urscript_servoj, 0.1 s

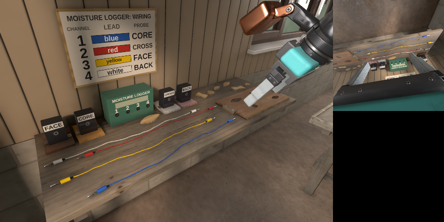R joints 39 -35 106 26 93 -57, 321 -84 357, 46 20 -87, -40 92 0, 110. Camera -3 241 540, 83 -23 -51, -25 -97 2
servoj([0.6824, -0.6068, 1.8548, 0.4617, 1.6252, -1.0002])
rq_move(0)

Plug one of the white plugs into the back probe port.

servoj([0.6607, -0.6029, 1.8593, 0.4502, 1.6014, -0.9705])
